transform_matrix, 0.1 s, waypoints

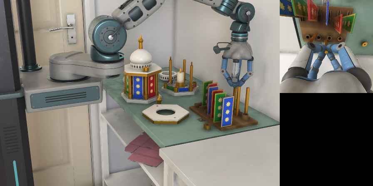R 645 -178 884, -1 0 -100, 67 74 0, 6, tips 0 -12 156, 12 0 157, 0 13 157, -13 0 157. Base. Camera -173 -1286 1304, 34 88 -33, 93 -37 -1
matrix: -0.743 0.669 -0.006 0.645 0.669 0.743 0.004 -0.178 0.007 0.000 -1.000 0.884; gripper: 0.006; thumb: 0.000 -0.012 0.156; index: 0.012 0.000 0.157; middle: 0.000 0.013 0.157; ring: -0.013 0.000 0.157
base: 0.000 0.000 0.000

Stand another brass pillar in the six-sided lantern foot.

matrix: -0.749 0.663 -0.004 0.645 0.663 0.749 0.001 -0.178 0.003 -0.002 -1.000 0.892; gripper: 0.000; thumb: 0.000 0.002 0.147; index: -0.012 0.000 0.142; middle: 0.000 -0.011 0.141; ring: 0.010 0.000 0.141
